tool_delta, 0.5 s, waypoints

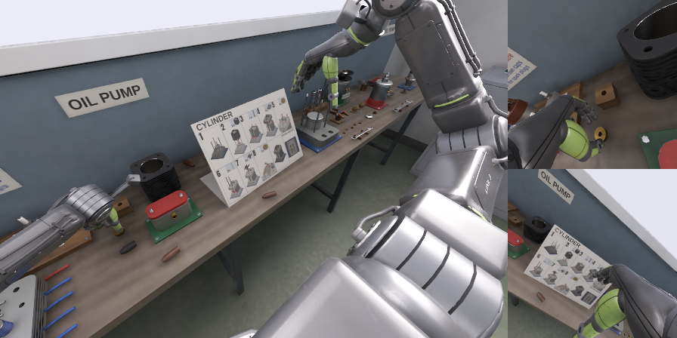R 146 201 478, 0 100 0, -63 0 77, 96, tips 15 -12 123, 21 106 124, 4 106 125, -13 107 122, -28 104 102. L -422 534 317, 1 100 -1, 85 -1 -52, 35, tips 15 -22 124, 24 -72 126, 6 -72 125, -10 -40 66, -21 -39 60. Base. Head -39 43. Camera 572, 0 69 73, 100 0 0

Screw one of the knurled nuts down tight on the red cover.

R500499500 L499503506500500500502t500502500i500500500m500499500r500501500l500500500 B500500500
